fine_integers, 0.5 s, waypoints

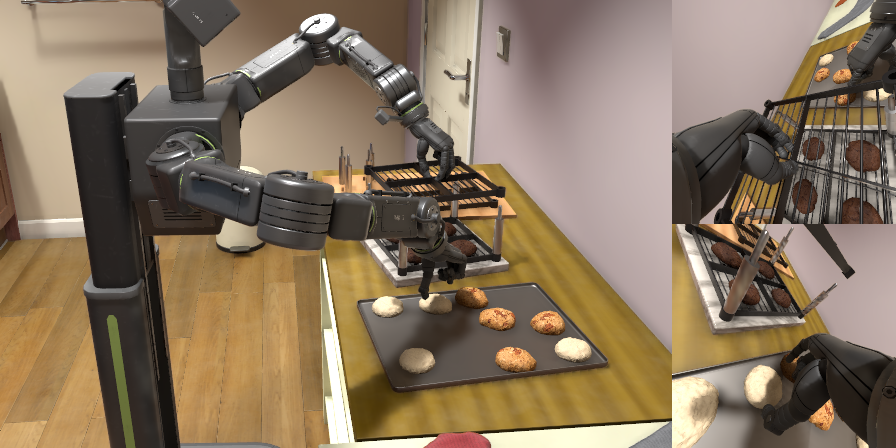R 511 -160 904, 0 0 -100, 69 73 0, 43, tips 12 1 99, 12 77 100, 5 37 62, -8 34 56, -18 32 50. L 530 72 1039, 1 0 -100, -88 48 -1, 10, tips 12 -26 104, 20 -48 105, 6 -48 105, -9 -36 47, -18 -34 45. Camera 319 -1362 1551, 0 92 -39, 100 -1 -1
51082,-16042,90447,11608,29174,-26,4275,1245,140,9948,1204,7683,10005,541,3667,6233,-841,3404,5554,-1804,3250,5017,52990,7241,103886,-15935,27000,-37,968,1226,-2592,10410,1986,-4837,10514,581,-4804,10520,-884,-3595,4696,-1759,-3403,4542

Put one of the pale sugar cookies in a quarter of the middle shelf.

51085,-16036,90447,11608,29173,-34,4248,1231,142,9966,1208,7678,10010,543,3673,6185,-862,3411,5484,-1782,3252,5031,53050,7148,102666,-16081,26860,-49,0,1365,-3806,10049,1890,-4328,10325,490,-4170,10205,-909,-3614,4640,-1695,-3395,4579
